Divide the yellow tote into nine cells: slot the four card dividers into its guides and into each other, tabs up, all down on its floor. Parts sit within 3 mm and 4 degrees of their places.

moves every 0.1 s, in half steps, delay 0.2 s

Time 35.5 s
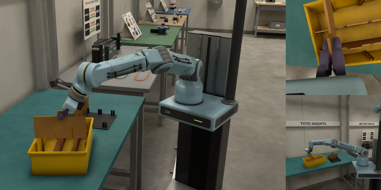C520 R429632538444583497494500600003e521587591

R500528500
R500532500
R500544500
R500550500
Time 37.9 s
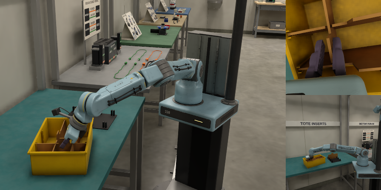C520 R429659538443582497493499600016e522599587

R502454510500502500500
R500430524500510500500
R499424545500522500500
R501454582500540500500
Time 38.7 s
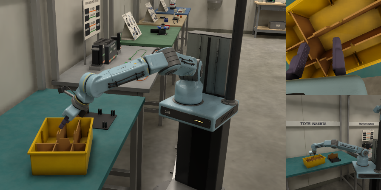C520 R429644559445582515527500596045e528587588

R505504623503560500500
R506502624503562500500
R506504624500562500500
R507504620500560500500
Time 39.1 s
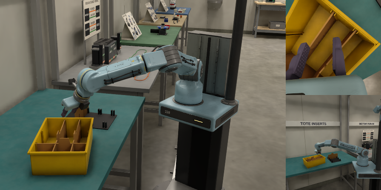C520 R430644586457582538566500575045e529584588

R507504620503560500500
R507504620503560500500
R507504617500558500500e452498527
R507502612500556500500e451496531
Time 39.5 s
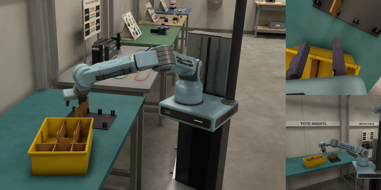C520 R432645612478582553592500538045e524585590

R508502599503550500500e452500529
R507502582503542500500
R505502563500534500500
R504500544500522500500
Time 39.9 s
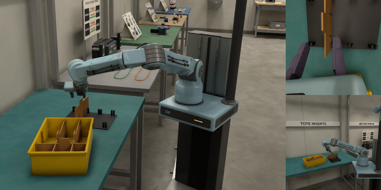C520 R434645635501581558600500499045e514585596

R503500527501514499500
hold
R500500503
R500500500
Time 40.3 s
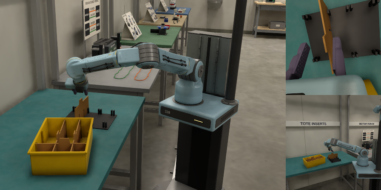C520 R434645644510581558599500483045e508585600

hold
R496504502500500500473
R486512504
R478524507
R482538505
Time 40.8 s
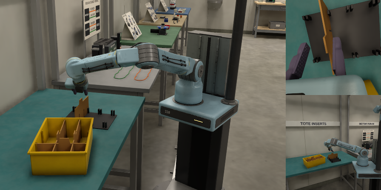C520 R434645644510581558599500483045e507585601

R492548503
R494542500
R494534500
R494524500500500500500
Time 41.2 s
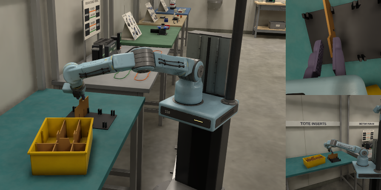C520 R431653645510581558599500483018e503591602

R497516500
hold
hold
R500500500500500500482
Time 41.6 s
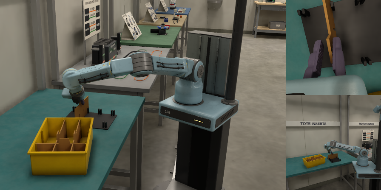C520 R429659645510581558599499483018e502595602

hold
hold
hold
hold
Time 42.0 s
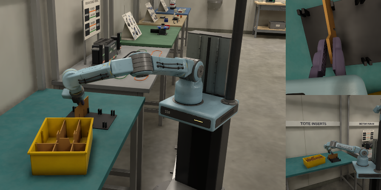C520 R429659645510581558599499483006e501595602

hold
hold
hold
R500478500
R500450500
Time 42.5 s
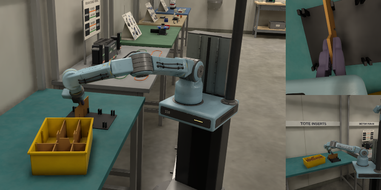C520 R429659645510581558599500483003e501595602

R500420500
R500400500
R500384492501494499500
R499388480500486500500
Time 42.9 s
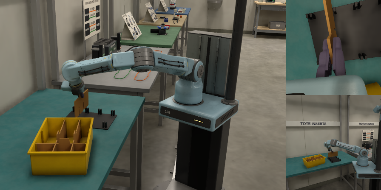C520 R429646645510581558599500483003e503589603

R497424449500468500500
R495464422500448500500e551472476
R494488408500440500500
R495494410500440500500
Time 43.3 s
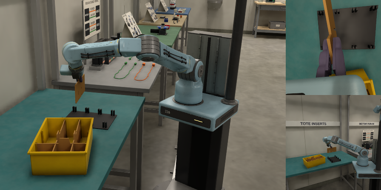C520 R429626637500581559600500501003e509577603

R495496407500440500500
R495498404500440500500
R494500405499440501500
R495502407499440501500
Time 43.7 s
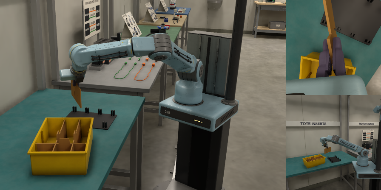C520 R428625617474581553589499545003e521574597

R498504407499440501500
R498506404499440501500e524480500
R498506404500440500500
R497506405499442499500
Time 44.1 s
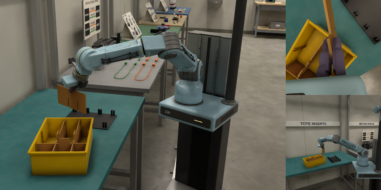C520 R427626596453581535559500580003e529572594

R498510409497444500500e506496500
R499508415497448500500e501500499
R501508428500456500500e494498503
R499508445500464500500
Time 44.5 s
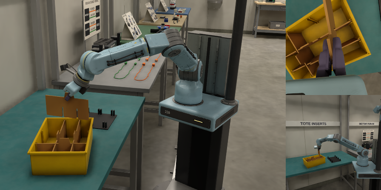C520 R427628575443581512519500598003e532569595

R498506460497474500500
R500504473497484500500
hold
R500502497500498500500
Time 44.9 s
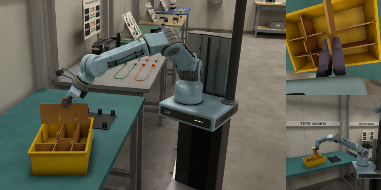C520 R427629564442581497495500600003e530569596

hold
hold
R500514500
R500528500503500500500
R500534500
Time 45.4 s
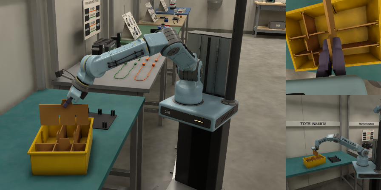C520 R427629563442581496493500600003e530569596

R500530500
R500526500
R500528500
R500538500
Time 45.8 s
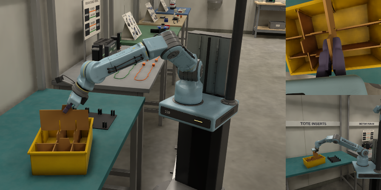C520 R427636563442581497493499600003e529572594

R500548500
R500548500
R500542500
R500542500
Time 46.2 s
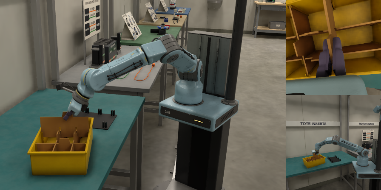C520 R427644563442581497493499600003e528576592

R500546500
R500540500
R500530500
R500522500
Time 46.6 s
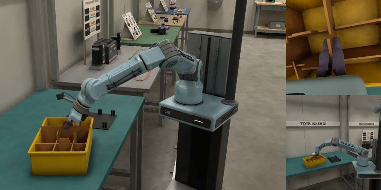C520 R427654563442581497493499600003e527581590

R500518500
R500512500
hold
hold
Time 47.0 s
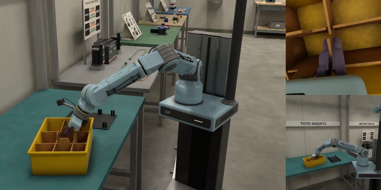C520 R427659563442581497493499600003e526584590

R500500500
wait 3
R500500500500500500510
hold
hold
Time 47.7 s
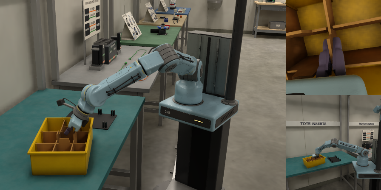C520 R427659563442581497493499600003e526584590

hold
R500492500500500500529
R500474503
R505448507500500500540
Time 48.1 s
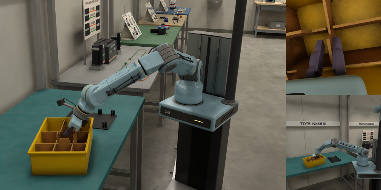C520 R427659563442581497493499600016e526584590

R513418515500500500537
R528406525
R549416541
R561434549
